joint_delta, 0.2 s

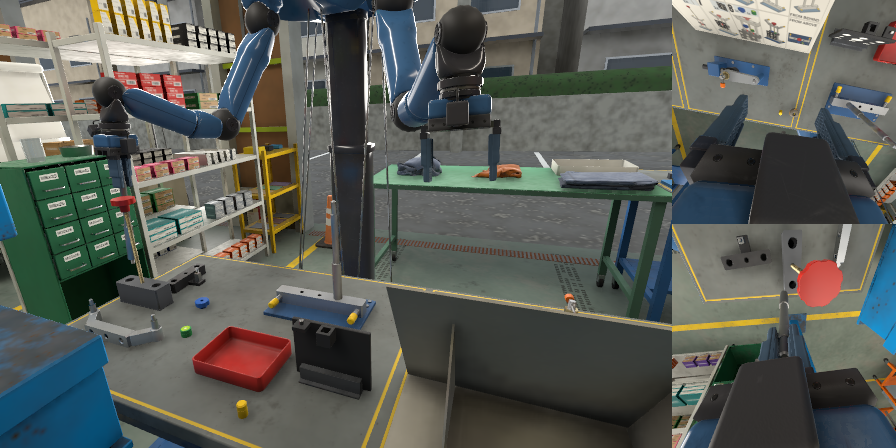R joints 19 26 88 -1 -110 -117, 570 -384 1060, 7 -4 -100, 99 14 7, 15. L joints 27 31 88 0 -112 -27, 568 460 1109, 11 6 -99, 0 -100 -6, 94. Torso joints 833. Base. Camera 1210 513 1231, -87 -39 -31, -39 92 -4

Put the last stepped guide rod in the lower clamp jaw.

R507426628501480417485 L500501497500502500500 B500500500
